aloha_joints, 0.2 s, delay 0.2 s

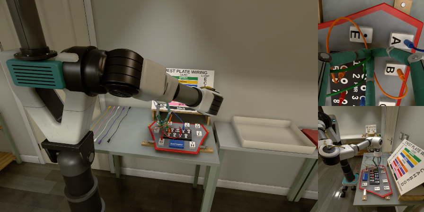R joints 50 48 -66 107 63 -90 77, 537 -250 938, 0 0 -100, 91 -41 0, 2, tips 0 -7 200, 7 4 200, -6 2 200. Torso joints 520. Base. Camera -415 -365 1549, 88 12 -46, 14 -99 2
[0.875, 0.846, -1.146, 1.862, 1.107, -1.575, 1.337, 0.01, 0.000, -0.007, 0.200, 0.007, 0.004, 0.200, -0.006, 0.002, 0.200, 0.520, 0.000, 0.000, 0.000]

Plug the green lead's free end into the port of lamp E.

[0.850, 0.883, -1.139, 1.941, 1.104, -1.580, 1.376, 0.00, 0.000, -0.003, 0.199, 0.002, 0.000, 0.198, -0.004, 0.001, 0.199, 0.520, 0.000, 0.000, 0.000]
